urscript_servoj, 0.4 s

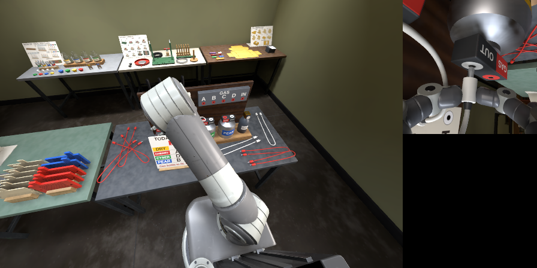R joints -43 40 -38 112 -53 -54 -26, 696 261 1013, 52 57 -64, -78 62 -9, 12, tips 0 -20 157, 30 94 177, 0 15 161, -30 94 177. Torso joints 803. Base. Camera 15 142 1667, 62 -12 -77, -19 -98 0
servoj([-0.7424, 0.6959, -0.6579, 1.9477, -0.9336, -0.9342, -0.4574])
rq_move(234)
set_thumb([0.000, -0.020, 0.157])
set_index([0.030, 0.094, 0.177])
set_middle([0.000, 0.015, 0.161])
set_ring([-0.030, 0.094, 0.177])
set_torso([0.803])
set_base([0.000, 0.000, 0.0000])

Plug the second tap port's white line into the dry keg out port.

servoj([-0.7329, 0.7175, -0.6465, 1.9444, -0.9088, -0.9413, -0.4756])
rq_move(255)
set_thumb([0.000, -0.013, 0.154])
set_middle([0.000, 0.001, 0.153])
set_base([0.000, 0.000, 0.0001])
